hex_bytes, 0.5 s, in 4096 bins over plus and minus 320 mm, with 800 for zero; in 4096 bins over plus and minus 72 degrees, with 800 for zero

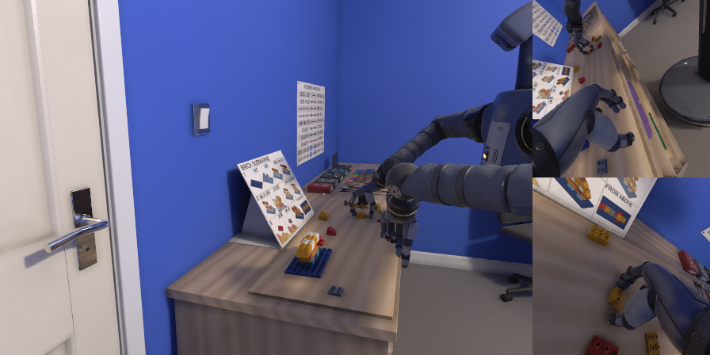R 374 414 1417, 0 100 0, -77 0 64, 52, tips 15 13 125, 23 80 126, 6 80 125, -10 40 66, -21 39 59. L 314 339 810, 0 100 0, -28 0 -96, 46, tips 15 -16 124, 23 -77 126, 6 -77 125, -10 -41 66, -22 -39 59. Base. Camera 440, 0 18 98, 100 1 0

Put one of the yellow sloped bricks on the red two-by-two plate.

7FD7FE8058008008009B78038328008037C88018007D2800800800800800800800800800800800800800855800800800800800800800800800800800800800800800800800800
